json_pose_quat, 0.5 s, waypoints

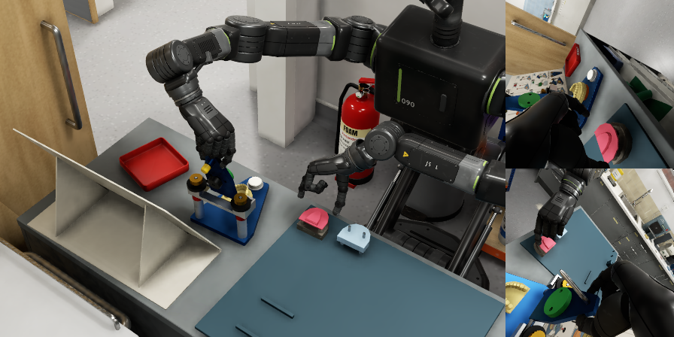R 613 -227 230, 17 1 -99, -8 100 0, 20, tips 15 23 124, 14 70 125, 6 45 63, -10 43 56, -22 42 51. L 469 -57 82, 42 0 -91, -3 100 -2, 51, tips 15 -2 124, 15 -92 126, 6 -43 74, -10 -40 66, -21 -39 59. Base. Camera 1465 540 1293, -57 -45 -69, -60 80 -2
{"right": {"position": [0.613, -0.227, 0.230], "rotation": [0.085, -0.039, 0.996, 0.002], "gripper": 0.020, "thumb": [0.015, 0.023, 0.124], "index": [0.014, 0.070, 0.125], "middle": [0.006, 0.045, 0.063], "ring": [-0.010, 0.043, 0.056], "little": [-0.022, 0.042, 0.051]}, "left": {"position": [0.469, -0.057, 0.082], "rotation": [0.215, -0.016, 0.976, -0.006], "gripper": 0.051, "thumb": [0.015, -0.002, 0.124], "index": [0.015, -0.092, 0.126], "middle": [0.006, -0.043, 0.074], "ring": [-0.010, -0.040, 0.066], "little": [-0.021, -0.039, 0.059]}, "base": [0.000, 0.000, 0.000]}

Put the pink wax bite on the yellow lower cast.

{"right": {"rotation": [0.086, -0.040, 0.996, 0.002], "gripper": 0.005, "thumb": [0.017, 0.046, 0.117], "index": [0.018, 0.047, 0.118], "ring": [-0.010, 0.042, 0.056], "little": [-0.021, 0.042, 0.051]}, "left": {"position": [0.487, -0.054, 0.046], "rotation": [0.218, -0.020, 0.976, -0.006], "gripper": 0.052, "index": [0.015, -0.092, 0.125], "middle": [0.006, -0.044, 0.074], "ring": [-0.010, -0.040, 0.065], "little": [-0.022, -0.039, 0.059]}}
